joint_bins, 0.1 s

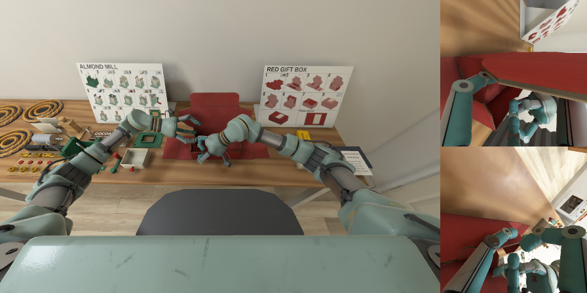R joints 52 22 -70 102 -128 71 134, 430 87 63, -2 67 -74, -7 74 67, 9, tips 0 0 147, 17 9 109, -16 9 109. L joints 42 41 -49 85 -82 65 -64, 534 110 105, 13 -90 -41, 47 -31 83, 60, tips 0 39 147, 32 -18 146, -34 -20 147. Torso joints 413. Base. Head 0 55. Camera 94 0 617, 57 0 -82, 0 -100 0

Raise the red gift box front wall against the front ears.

128 128 128 128 128 128 128 17 128 128 128 128 128 128 128 128 128 127 128 129 127 130 130 118 120 128 125 127 117 140 128 131 130 127 128 128 128 128 128 128
